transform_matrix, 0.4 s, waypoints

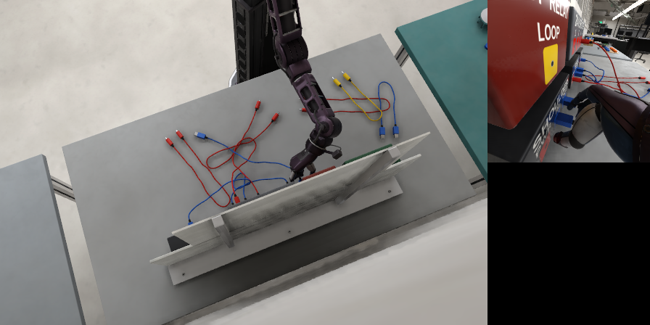R 543 -421 898, 51 -25 -82, -41 -91 2, 29, tips 12 11 104, 13 69 105, 6 37 57, -8 34 51, -18 33 46. Base. Camera 660 -744 2058, -24 18 -95, 65 76 -2
matrix: 0.756 -0.411 0.510 0.543 -0.327 -0.911 -0.250 -0.421 0.567 0.022 -0.823 0.898; gripper: 0.029; thumb: 0.012 0.011 0.104; index: 0.013 0.069 0.105; middle: 0.006 0.037 0.057; ring: -0.008 0.034 0.051; little: -0.018 0.033 0.046
base: 0.000 0.000 0.000

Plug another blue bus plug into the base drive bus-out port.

matrix: 0.756 -0.412 0.509 0.534 -0.329 -0.911 -0.249 -0.418 0.566 0.020 -0.824 0.906; gripper: 0.028; thumb: 0.012 0.011 0.105; index: 0.013 0.068 0.105; middle: 0.006 0.037 0.062; ring: -0.008 0.034 0.054; little: -0.018 0.033 0.048
